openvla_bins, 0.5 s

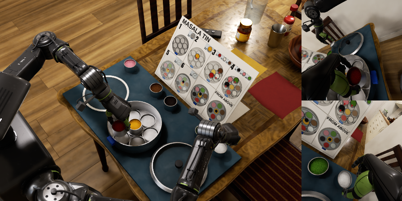R 263 155 1231, 1 60 80, 82 -46 34, 45, tips 15 6 125, 15 87 125, 6 43 74, -10 40 66, -22 39 59. L -118 94 1255, 0 61 79, -89 -36 28, 33, tips 15 -14 125, 15 -79 126, 6 -45 62, -10 -42 56, -22 -42 51. Base. Camera 1158, 0 -61 -79

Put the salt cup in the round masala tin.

127 144 148 128 128 128 100 128 131 128 128 123 128 128 128 128 128 128 128 128 128 128 130 152 158 130 128 126 48 128 131 128 128 125 128 128 128 128 128 128 128 128 128 128 128 128 128
